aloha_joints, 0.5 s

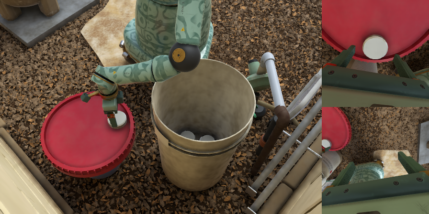R joints 143 60 -115 133 -112 93 -138, 479 -218 699, 1 -1 -100, 0 -100 1, 110. L joints 71 33 -84 83 72 -80 38, 527 206 335, -1 1 -100, -67 -74 0, 98. Torso joints 12. Camera 856 811 1326, -39 -41 -82, -70 71 -2
[1.236, 0.580, -1.467, 1.455, 1.256, -1.403, 0.669, 0.89, 2.504, 1.050, -2.012, 2.323, -1.951, 1.620, -2.405, 1.00, 0.012]

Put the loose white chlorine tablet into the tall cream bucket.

[1.175, 0.491, -1.464, 1.242, 1.183, -1.256, 0.539, 0.89, 2.504, 1.050, -2.012, 2.322, -1.952, 1.620, -2.405, 1.00, 0.012]
